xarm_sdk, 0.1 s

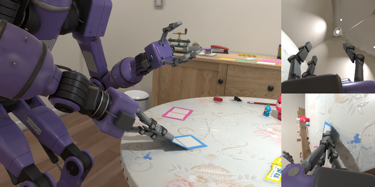R 608 -102 785, 51 70 -50, -29 -40 -87, 0. L 537 193 992, 81 -36 46, -50 0 87, 96. Camera 876 -670 1061, -48 83 -27, 86 51 3
right.set_servo_cartesian([607.8, -102.1, 785.2, -119.7, 0.0, -35.9])
right.set_gripper_position(1)
left.set_servo_cartesian([537.0, 192.9, 992.2, 61.9, -10.5, 71.5])
left.set_gripper_position(641)

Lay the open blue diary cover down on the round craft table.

right.set_servo_cartesian([607.6, -102.1, 784.3, -119.8, 0.1, -35.9])
right.set_gripper_position(100)
left.set_gripper_position(637)
